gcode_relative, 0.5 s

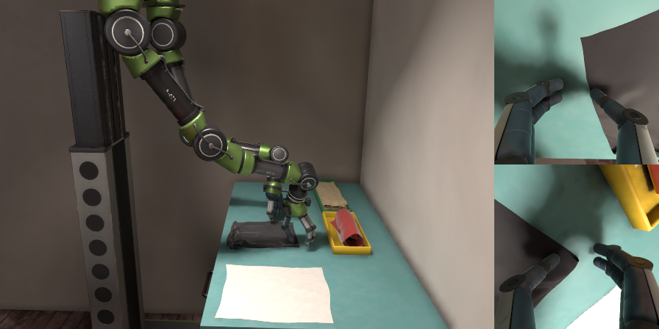R 575 -65 825, 19 -14 -97, 76 -60 24, 50, tips 0 -34 145, 12 33 146, -12 33 147. L 490 155 822, 5 13 -99, -35 -93 -14, 40, tips 0 29 146, 12 -28 146, -12 -28 146. Base. Camera 469 -1394 1491, -6 96 -28, 100 6 -1

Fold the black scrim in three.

T1 G91 G1 X0.0 Y-17.9 Z-0.6 A0.0 B0.0 C0.0 S50.5
T1 M100 (thumb) 0.0 0.2 1.0
T2 G91 G1 X0.0 Y0.0 Z0.2 A0.0 B0.0 C0.0 S42.3
